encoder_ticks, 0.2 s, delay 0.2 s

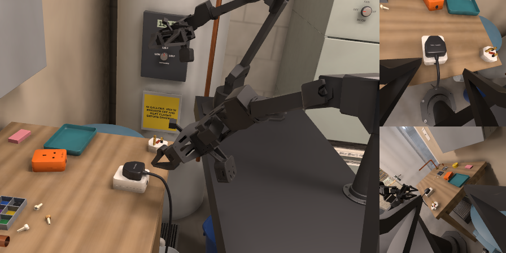R joints -37 -22 141 76 86 80, 333 -431 224, 53 81 -25, 74 -59 -32, 66. L joints 71 15 107 129 -33 77, 304 26 92, 57 -37 -73, -52 -85 2, 66. Camera 335 733 527, -10 -89 -45, -99 6 10
1622,1802,3648,2907,3031,2958,66,2855,2213,3262,3516,1675,2929,66

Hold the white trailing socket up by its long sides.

1774,1918,3538,2876,3046,2952,66,2867,2300,3153,3569,1541,2963,66
